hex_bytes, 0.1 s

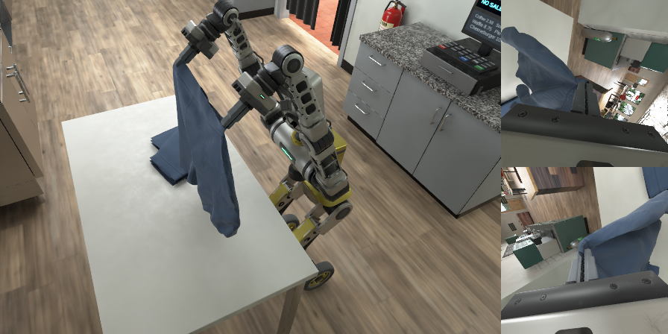R -202 562 991, -69 64 -34, 58 77 28, 3. L -39 552 694, -68 64 -35, -57 -77 -29, 2. Base. Camera 1937, 2 72 70, 100 -3 0

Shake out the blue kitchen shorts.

7FA8467FE800800800FFF8007C4802800800800FFF800800800
